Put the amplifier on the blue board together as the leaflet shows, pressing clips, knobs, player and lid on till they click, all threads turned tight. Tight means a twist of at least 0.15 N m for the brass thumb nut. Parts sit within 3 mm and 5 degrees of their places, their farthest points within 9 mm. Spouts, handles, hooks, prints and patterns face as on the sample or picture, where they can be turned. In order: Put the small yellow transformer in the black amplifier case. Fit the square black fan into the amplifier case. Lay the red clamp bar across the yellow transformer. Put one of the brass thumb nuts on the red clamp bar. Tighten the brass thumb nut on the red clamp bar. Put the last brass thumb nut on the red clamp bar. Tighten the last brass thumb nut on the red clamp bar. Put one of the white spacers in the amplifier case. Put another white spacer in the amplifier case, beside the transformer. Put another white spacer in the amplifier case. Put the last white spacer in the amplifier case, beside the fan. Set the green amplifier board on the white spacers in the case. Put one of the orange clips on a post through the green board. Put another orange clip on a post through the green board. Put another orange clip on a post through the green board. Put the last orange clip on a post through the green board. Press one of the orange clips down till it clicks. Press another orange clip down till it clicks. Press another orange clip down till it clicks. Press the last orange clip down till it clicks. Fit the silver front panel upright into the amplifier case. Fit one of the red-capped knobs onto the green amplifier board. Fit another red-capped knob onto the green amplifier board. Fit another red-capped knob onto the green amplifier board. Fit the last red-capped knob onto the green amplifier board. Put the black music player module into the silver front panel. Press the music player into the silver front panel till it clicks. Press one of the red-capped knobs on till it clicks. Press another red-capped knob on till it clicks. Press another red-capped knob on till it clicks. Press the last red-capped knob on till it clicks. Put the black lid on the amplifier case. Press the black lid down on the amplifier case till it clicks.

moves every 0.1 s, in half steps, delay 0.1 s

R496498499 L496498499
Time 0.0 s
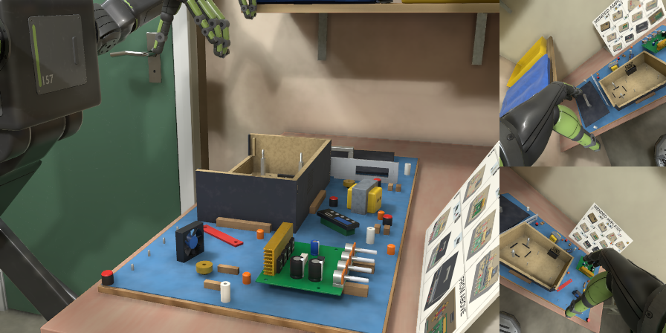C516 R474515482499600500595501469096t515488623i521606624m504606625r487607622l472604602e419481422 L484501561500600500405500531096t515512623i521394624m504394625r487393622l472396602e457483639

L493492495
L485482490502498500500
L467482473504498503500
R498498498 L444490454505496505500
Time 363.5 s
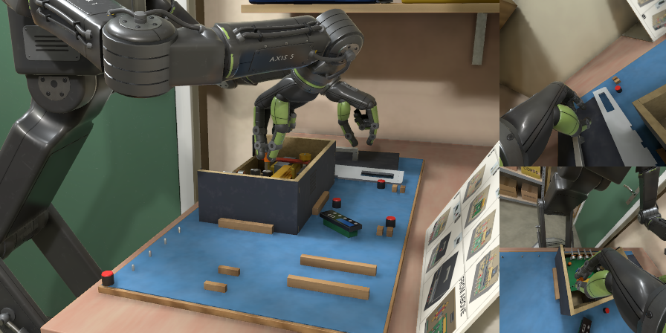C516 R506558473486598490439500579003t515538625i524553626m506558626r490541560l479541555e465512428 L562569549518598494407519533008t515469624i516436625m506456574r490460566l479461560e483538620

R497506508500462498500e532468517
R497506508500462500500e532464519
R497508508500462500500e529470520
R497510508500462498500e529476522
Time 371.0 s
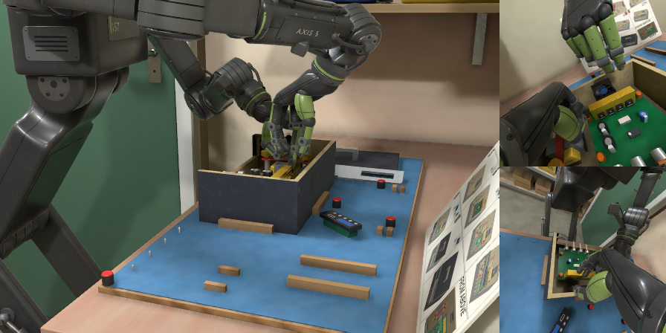C516 R517556479494599490439504579024t515528624i524566626m507566625r490540566l479539560e474495433 L519572506511595470409522535000t521456581i517452625m506456575r490460566l478462560e470555601

R513494506503540496500
R513494506503538496500
R513496506503538496500
R513498506503538496500
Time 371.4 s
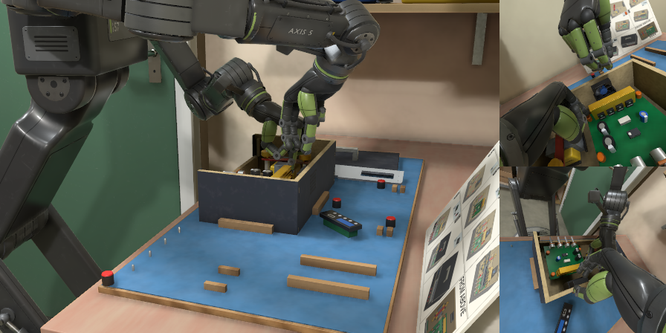C516 R521556480494600494465504593024t515528624i524566626m507566625r490540566l479539560e470496429 L519572506511595470409522535000t521456581i517452625m506456575r490460566l478462560e470555601

R513498506503538494500
R513498506501538494500e480494481
R513500506501538496500e482494483
R513502506503538496500e486498486
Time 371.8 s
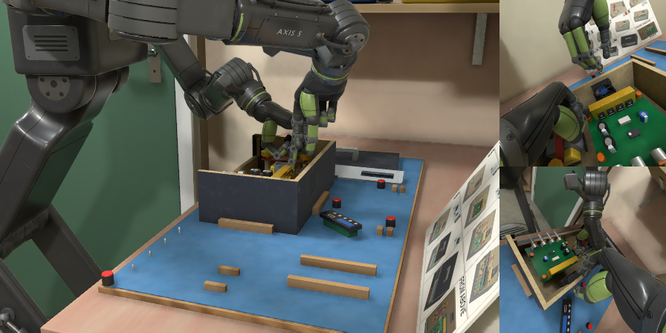C516 R524556481496600496493504600024t515528624i524566626m507566625r490540566l479539560e466495425 L519572506511595470409522535000t521456581i517452625m506456575r490460566l478462560e470555601

R513504506503540496500
R513502506503540496500
R511504506503538496500
R511506506503538496500
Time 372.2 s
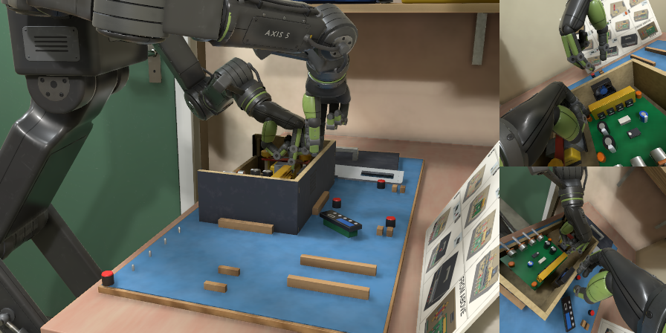C516 R527558482497600499522502598024t515528624i524566626m507566625r490540566l479539560e463495422 L519572506511595470409522535000t521456581i517452625m506456575r490460566l478462560e470555601

R509508505501534496500
R507508505501526496500
R505506505501518496500
R502502502
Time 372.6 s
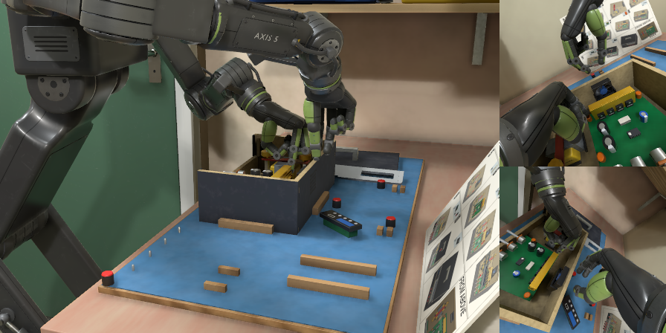C516 R529560482500600500542500591024t515528624i524566626m507566625r490540566l479539560e461496420 L519572506511595470409522535000t521456581i517452625m506456575r490460566l478462560e470555601

hold
hold
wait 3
R497498504 L500496502
hold
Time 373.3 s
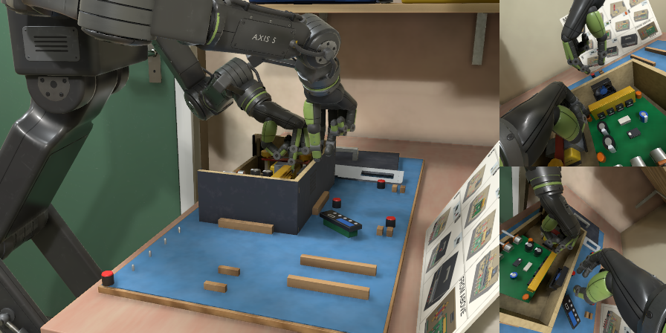C516 R529560482500600500542500591024t515528624i524566626m507566625r490540566l479539560e460496420 L519572506511595470409522535000t521456581i517452625m506456575r490460566l478462560e470555601

hold
hold
L497502504
L495508505
L495514505502500500500
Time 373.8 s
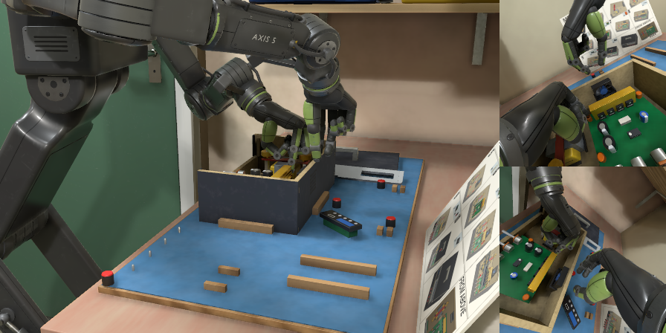C516 R529560482500600500542500591024t515528624i524566626m507566625r490540566l479539560e460496420 L519573507511595470409522535000t521456581i517452625m506456575r490460566l478462560e470555601

L495518505
L495522507
L492528511
L492536511
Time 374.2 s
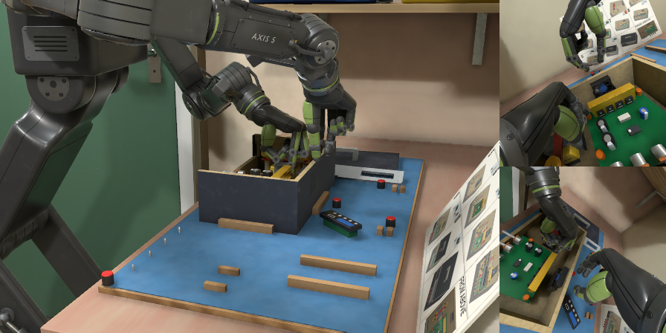C516 R529560482500600500542500591024t515528624i524566626m507566625r490540566l479539560e460496420 L518574507512594469409523535000t521456581i517451625m506456575r490460566l478462560e468556602

L492544513
L492548513
L490548511
Li500502499
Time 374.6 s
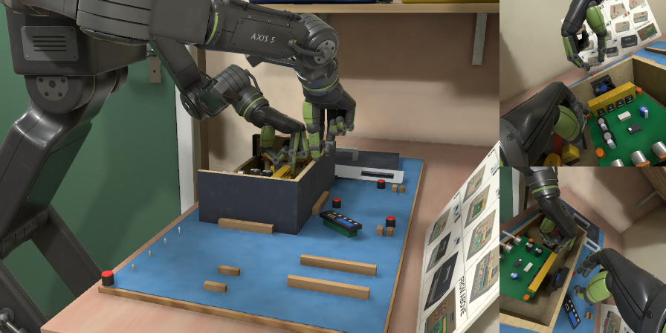C516 R529560483500600500542500591024t515528624i524566626m507566625r490540566l479539560e461496420 L518574507514594468410525535000t521456581i517450625m506456575r490460566l478462560e467556603

Li500503499
L495538507
L497524506e504498499
L500510502i501504499e511494493
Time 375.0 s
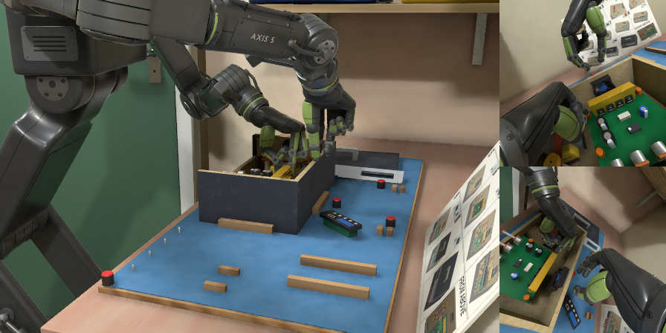C516 R529560483500600500542500591024t515528624i524566626m507566625r490540566l479539560e461496420 L518574507513594469409524535000t521456581i517450625m506456575r490460566l478462560e468556602

L500496498i501504499
L500488498502500502500
L498484500i500503499
L498486500i499500500
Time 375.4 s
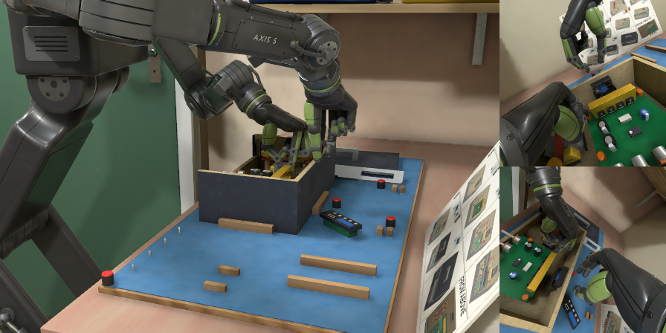C516 R529560482500600500542500591024t515528624i524566626m507566625r490540566l479539560e460496420 L519573507511595470409521535000t521456581i518454624m506456575r490460566l478462560e470555601

Li500498501
Li500498501
hold
L500496502
